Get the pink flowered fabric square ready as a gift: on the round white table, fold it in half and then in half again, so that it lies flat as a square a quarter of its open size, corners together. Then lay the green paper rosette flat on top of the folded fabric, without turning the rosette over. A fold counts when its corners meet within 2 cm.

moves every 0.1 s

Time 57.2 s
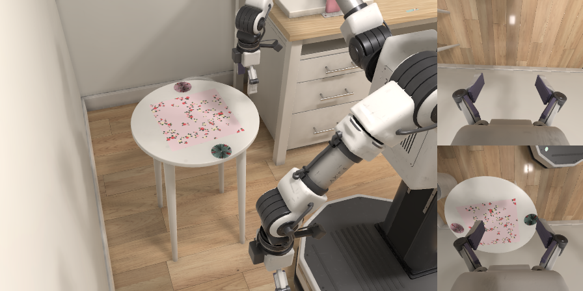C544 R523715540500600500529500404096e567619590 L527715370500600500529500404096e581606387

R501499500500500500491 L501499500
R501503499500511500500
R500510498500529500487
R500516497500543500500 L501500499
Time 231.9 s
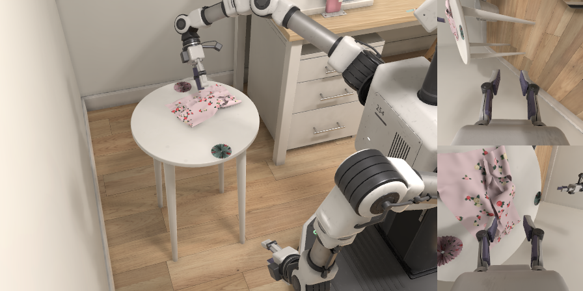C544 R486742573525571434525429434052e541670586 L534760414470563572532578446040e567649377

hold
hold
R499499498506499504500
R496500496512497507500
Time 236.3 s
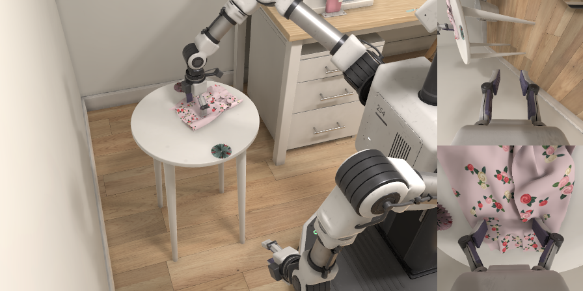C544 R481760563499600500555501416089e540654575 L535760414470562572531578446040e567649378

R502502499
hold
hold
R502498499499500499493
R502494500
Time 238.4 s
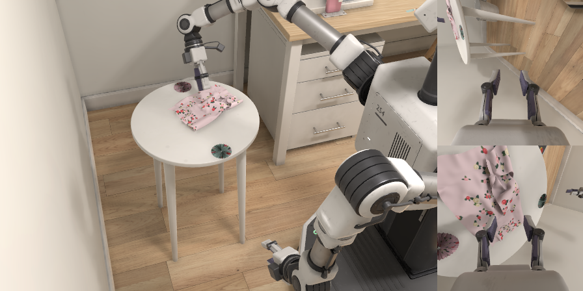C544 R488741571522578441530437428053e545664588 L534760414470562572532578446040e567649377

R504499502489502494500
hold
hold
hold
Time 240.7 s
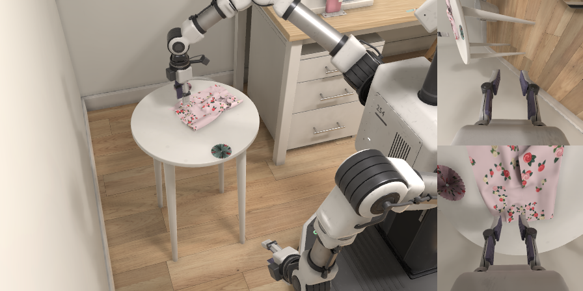C544 R469746560501600498554498416034e535650565 L534760414470562572532578446040e567649378

R492519494
R496517497
R499514498
R500513499
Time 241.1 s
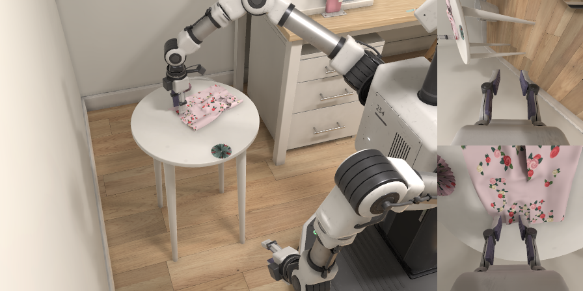C544 R466753558500600500555500416034e531654561 L534760414470563572532578446040e567649378

R501512499
R502510500
R501505500
hold
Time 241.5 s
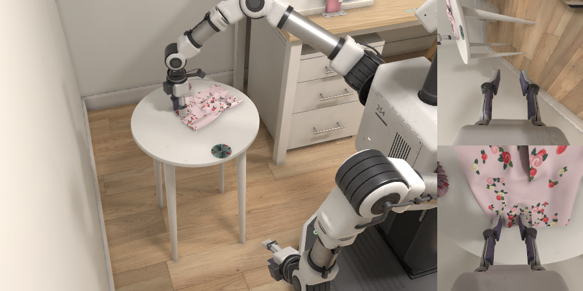C544 R466757558500600500555500416034e530656560 L535760414470562572531578446040e567649378

L500500500
hold
hold
R501504501500500500504
R500504502500500500509
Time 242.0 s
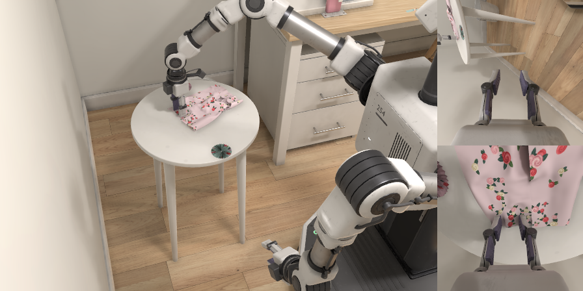C544 R466757558500600500555500416036e530656560 L535760414470562572531578446040e566650378

R500504502
R500503503500500500503
R500504503
R500503503500500500504
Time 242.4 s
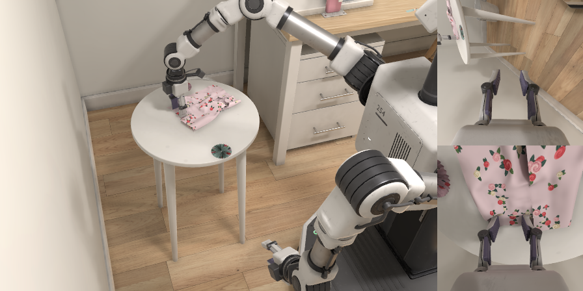C544 R465757559500600500555500416047e530657560 L535760414470562572531578446040e567650378

R500504503
R500503503500500500504
R500503503
R500503502
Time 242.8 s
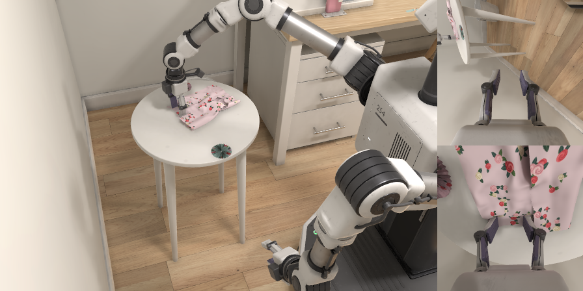C544 R465758560500600499555499416055e529657561 L534760414470562572532578446040e567649378

R500503502501500500497
hold
R501503501501500501496
R501503500
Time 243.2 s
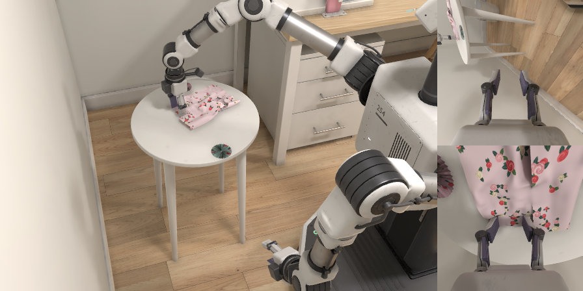C544 R465758560500600499554500416052e529658561 L535760414470562572531578446040e567649378

hold
hold
hold
hold
R501496501
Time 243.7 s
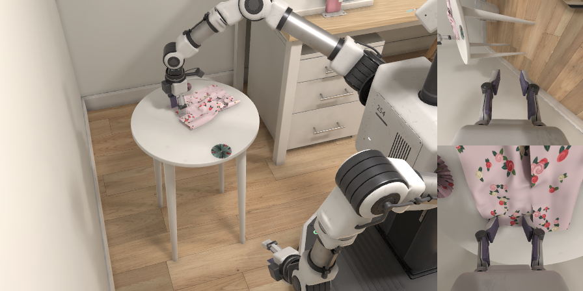C544 R465758560500600500554500416052e529657561 L535760414470562572531578446040e566650378

R502489501
R505479503500500500503
R510472505
R518471509499501499500
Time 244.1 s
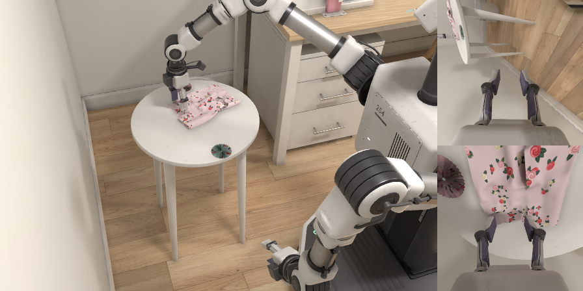C544 R467750562500600499554500416056e533653563 L534760414470562572531578446040e567649378

R525476511497501498497
R526483511491503496500
R524489509486504494500
R520494507484504493500
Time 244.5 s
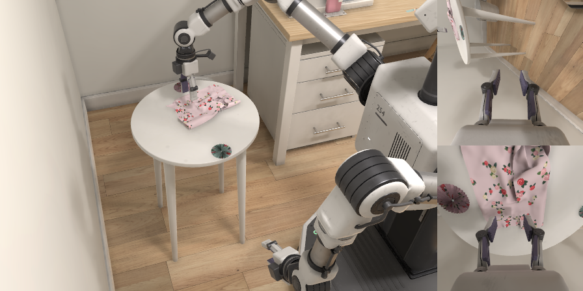C544 R476744566505599486550486415053e542651576 L535760414470562572531578446040e567649377

R518496506483504492500
R516497505483505491500
R515498505483505491500
R514499504484505491500
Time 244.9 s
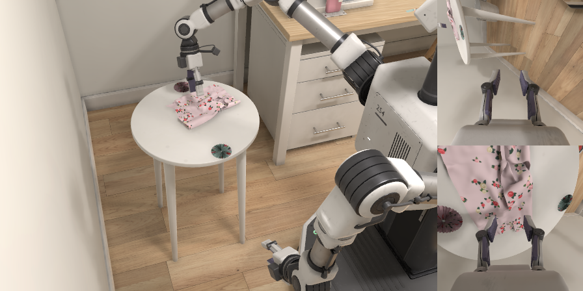C544 R482743568514592463542461418053e545656583 L534760414470562572532578446040e567649377

R514499504484504491500
R514499504484504491500
R513500503484504491500
R513500503484504491500
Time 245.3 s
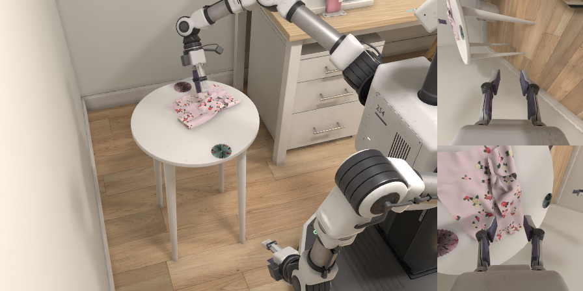C544 R486743570521581445533442426053e545663587 L534760414470562572532578446040e567649377

R512500502485503491500
R509499502490502494500
R505499500
hold
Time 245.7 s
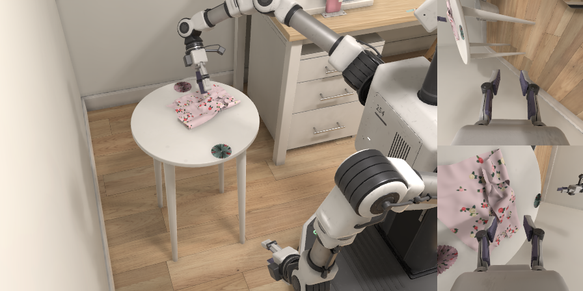C544 R489744571525570434525429434053e543669588 L534760414470562572532578446040e567649377

hold
hold
R501504498
R501509497
R502512497
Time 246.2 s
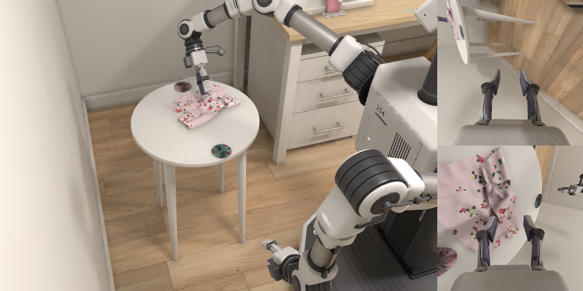C544 R489745570525571434525429434053e543669587 L534760414470562572532578446040e567649377

R502511497
R502510497
R501509497
R501505498
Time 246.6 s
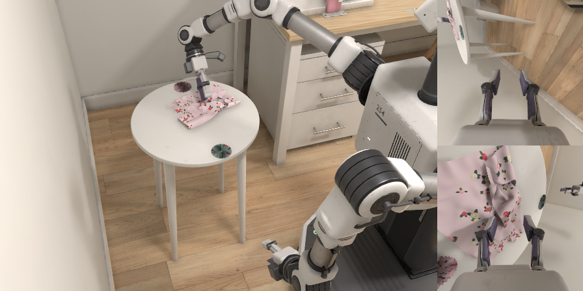C544 R489750569525571434525429434053e541671586 L534760414470562572532578446040e567649377

hold
hold
hold
hold
R503499496500500500497
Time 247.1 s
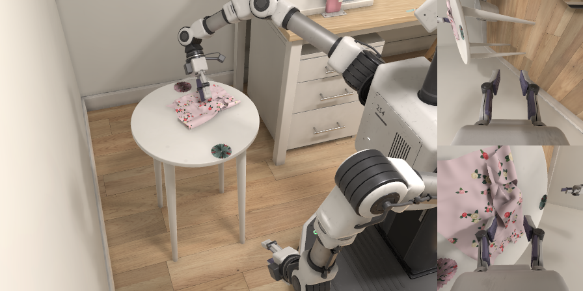C544 R489751569525571434525429434053e541671586 L534760414470562572532578446040e567649377

R505499493500500500495
R507499491
R507499492
R506499492
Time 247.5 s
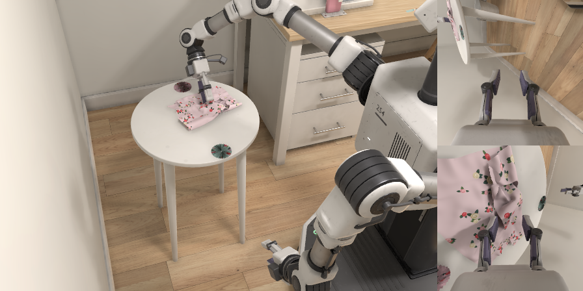C544 R491751566525571434525429434048e543670588 L534760414470562572532578446040e567649377

R505499492
R504499494
R503499498500500500497
hold
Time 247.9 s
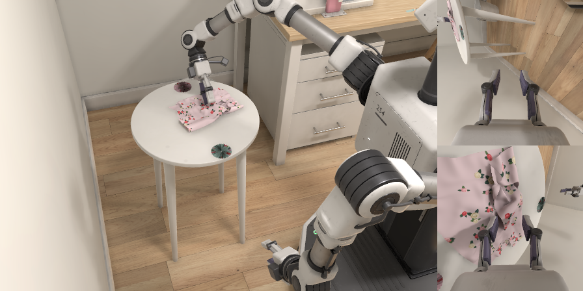C544 R492751564525571434525429434045e543669588 L534760414470562572532578446040e567650377

hold
hold
R501498499
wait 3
R501495500
R500491502
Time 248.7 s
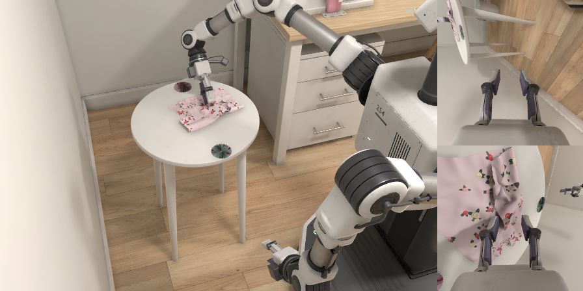C544 R492751564525571434525429434045e544669588 L534760414470562572532578446040e567650377

R499488503
R498488503
R497488503
R496489503
